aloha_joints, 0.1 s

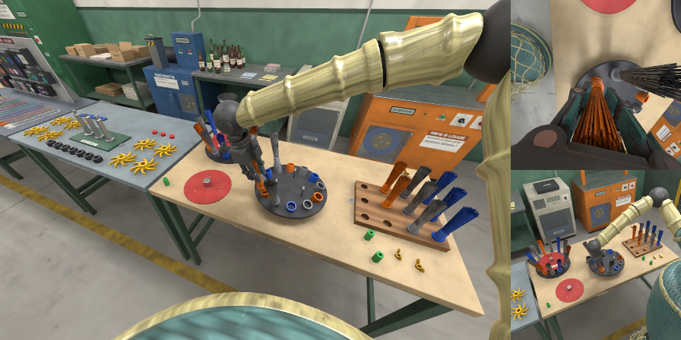R joints 124 5 68 108 108 79 18, 590 156 187, 20 -24 -95, 94 -22 25, 26. Torso joints 622. Base. Camera 131 23 628, 72 21 -67, 28 -96 0
[2.162, 0.079, 1.182, 1.883, 1.884, 1.376, 0.308, 0.23, 0.622, 0.000, 0.000, 0.000]

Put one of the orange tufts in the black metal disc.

[2.158, 0.083, 1.175, 1.889, 1.877, 1.371, 0.309, 0.00, 0.622, 0.000, 0.000, 0.000]
